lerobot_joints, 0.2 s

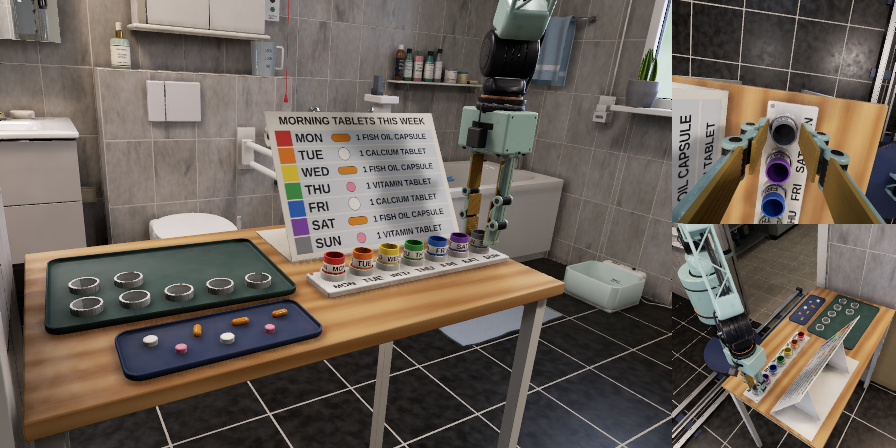R joints 30 48 100 0 31 -120, 719 -405 59, 0 0 -100, -100 0 0, 47. Torso joints 151. Camera 52 356 356, 81 -50 -30, -51 -86 6
{"j1.pos": 30.4, "j2.pos": 48.5, "j3.pos": 100.2, "j4.pos": 0.0, "j5.pos": 31.3, "j6.pos": -120.2, "grip.pos": 26, "t1.pos": 150.6}

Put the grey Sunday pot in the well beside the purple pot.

{"j1.pos": 30.4, "j2.pos": 48.5, "j3.pos": 100.2, "j4.pos": 0.0, "j5.pos": 31.3, "j6.pos": -120.2, "grip.pos": 28, "t1.pos": 150.6}
